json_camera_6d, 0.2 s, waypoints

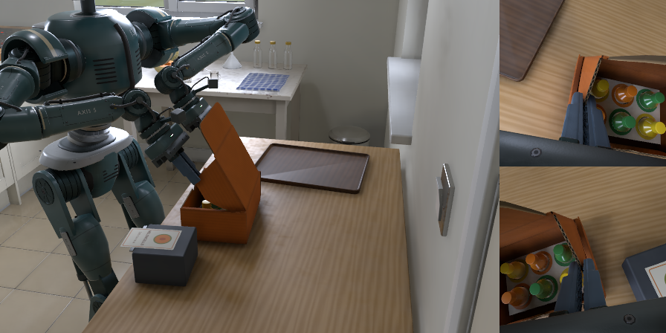R -124 24 1200, 62 76 20, -26 44 -86, 5. L -77 -61 1390, 62 76 20, -17 38 -91, 3. Base. Camera 1536, -1 -91 -42
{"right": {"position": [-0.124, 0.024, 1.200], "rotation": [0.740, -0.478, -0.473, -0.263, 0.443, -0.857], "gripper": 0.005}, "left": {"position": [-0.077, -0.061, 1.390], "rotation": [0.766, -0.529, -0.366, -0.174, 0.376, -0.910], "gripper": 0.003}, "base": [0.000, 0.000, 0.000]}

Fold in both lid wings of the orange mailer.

{"right": {"position": [-0.133, 0.038, 1.203], "rotation": [0.653, -0.586, -0.479, -0.250, 0.430, -0.867], "gripper": 0.000}, "left": {"position": [-0.086, -0.047, 1.403], "rotation": [0.674, -0.617, -0.406, -0.196, 0.380, -0.904], "gripper": 0.000}, "base": [0.000, 0.000, 0.000]}
